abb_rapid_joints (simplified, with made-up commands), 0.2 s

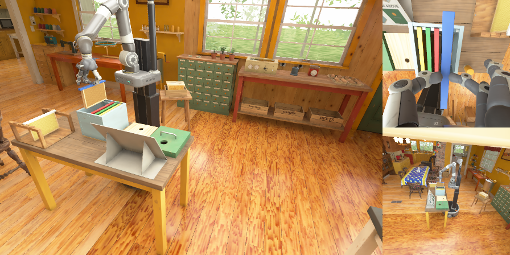R joints 11 -2 9 134 -15 55 62, 408 -11 376, 0 -1 -100, 21 -98 1, 12, tips 0 -20 158, 30 95 176, 0 15 161, -30 100 175. Torso joints 863. Base. Camera 1236 1311 844, -75 -44 -49, -53 85 4
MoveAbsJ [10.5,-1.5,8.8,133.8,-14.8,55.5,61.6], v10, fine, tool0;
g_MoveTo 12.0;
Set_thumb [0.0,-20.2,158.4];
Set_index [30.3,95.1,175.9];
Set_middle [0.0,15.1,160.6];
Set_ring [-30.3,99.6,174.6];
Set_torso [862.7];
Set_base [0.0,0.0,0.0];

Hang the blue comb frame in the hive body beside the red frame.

MoveAbsJ [10.2,-2.1,9.0,134.6,-14.4,55.7,61.8], v50, fine, tool0;
g_MoveTo 0.0;
Set_thumb [0.0,-11.2,153.2];
Set_index [30.3,94.9,176.0];
Set_middle [0.0,1.3,153.2];
Set_ring [-30.3,99.2,174.8];
